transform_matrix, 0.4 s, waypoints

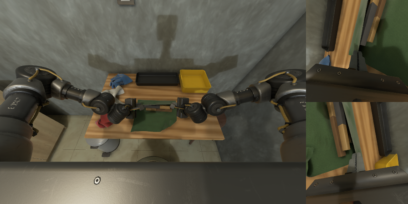R 495 -136 43, 68 30 -67, 71 -2 70, 2. L 492 93 39, 67 -33 -67, -71 0 -71, 2. Base. Head 0 55. Camera 122 0 602, 57 0 -82, 0 -100 0
right matrix: -0.198 0.710 0.676 0.495 0.955 -0.015 0.295 -0.136 0.220 0.704 -0.675 0.043; gripper: 0.002
left matrix: -0.231 -0.707 0.669 0.492 -0.946 0.002 -0.325 0.093 0.228 -0.707 -0.669 0.039; gripper: 0.002
base: 0.000 0.000 0.000
head: 0.001 0.961

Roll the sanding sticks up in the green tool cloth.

right matrix: -0.197 0.719 0.666 0.487 0.956 -0.011 0.294 -0.136 0.219 0.695 -0.685 0.036
left matrix: -0.229 -0.711 0.665 0.484 -0.947 0.006 -0.320 0.094 0.223 -0.704 -0.675 0.034; gripper: 0.005
base: 0.000 0.000 -0.001
head: 0.013 0.957
